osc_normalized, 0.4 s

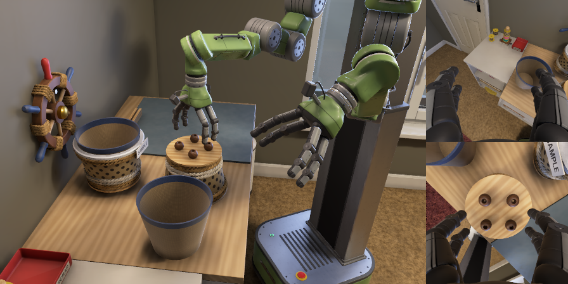R 590 59 1013, 4 3 -100, 41 -91 -1, 104, tips 19 -60 146, 18 61 147, -18 60 147, -18 -60 147. L 560 471 1176, 79 0 -62, 0 -100 0, 126, tips 18 74 147, 18 -74 147, -18 -74 147, -18 74 147. Base. Camera 933 1034 1613, -32 -79 -53, -93 37 2

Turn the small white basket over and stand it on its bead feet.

[0.010, -0.011, -0.009, -0.044, 0.050, -0.047, -0.66, 0.000, 0.000, 0.000, 0.000, 0.000, 0.000, 0.000, 0.000, 0.000, 0.000, 0.000, 0.000, 0.000, 0.000, 0.000, 0.000, 0.000, 0.000, -1.00, 0.000, 0.000, 0.000, 0.000, 0.000, 0.000, 0.000, 0.000, 0.000, 0.000, 0.000, 0.000, 0.000, 0.000, 0.000]
